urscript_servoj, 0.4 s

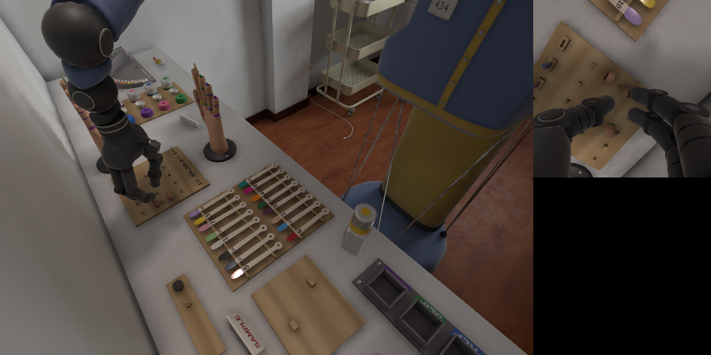R joints 105 29 -118 83 -69 16 104, 892 -203 852, 0 4 -100, 76 64 3, 18, tips 0 -21 176, 15 20 178, -15 19 178. Torso joints 613. Base. Camera 853 332 1365, -32 -58 -75, -85 53 -5
servoj([1.8356, 0.5033, -2.0623, 1.4478, -1.2044, 0.2878, 1.8123])
rq_move(226)
set_thumb([0.000, -0.021, 0.176])
set_index([0.015, 0.020, 0.178])
set_middle([-0.015, 0.019, 0.178])
set_torso([0.613])
set_base([0.000, 0.000, 0.0000])

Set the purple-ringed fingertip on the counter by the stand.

servoj([1.8102, 0.4958, -2.0572, 1.4309, -1.1904, 0.2584, 1.9357])
set_middle([-0.015, 0.018, 0.178])
set_torso([0.615])
